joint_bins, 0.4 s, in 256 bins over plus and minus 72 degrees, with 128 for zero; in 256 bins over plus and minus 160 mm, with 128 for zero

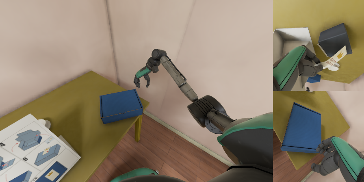R joints 46 27 -21 76 57 -93 -46, 553 -223 154, -10 -14 -98, 44 88 -18, 39, tips 15 20 124, 21 74 125, 4 74 125, -12 75 122, -28 76 109. L joints -23 51 56 66 93 -100 119, 287 640 162, 86 -44 -24, 37 25 89, 0, tips 15 -43 124, 17 -53 126, 6 -44 64, -10 -41 57, -21 -41 52. Torso joints 313. Base. Head -18 42. Camera 105 -26 591, 67 -23 -71, -31 -95 2

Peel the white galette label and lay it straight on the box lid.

128 128 128 128 128 128 128 105 128 128 128 128 128 128 128 128 128 128 128 128 128 128 128 134 134 129 131 131 137 128 1 128 127 128 128 129 127 128 128 127 128 127 127 128 128 128 128 128 128 128 128 128
